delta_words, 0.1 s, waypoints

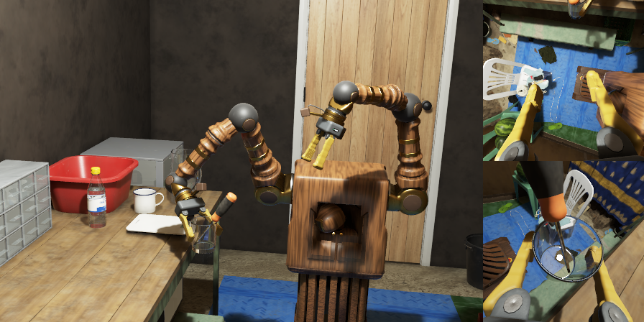R -94 644 1672, 48 53 -69, -82 0 -57, 83. L 217 404 1650, -40 91 -9, -25 -1 97, 75. Camera 1522, 1 24 97, 100 -3 0

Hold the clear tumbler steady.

R left 70 away 20 cw 10 close 10 L up 6 away 4 tipaway 0
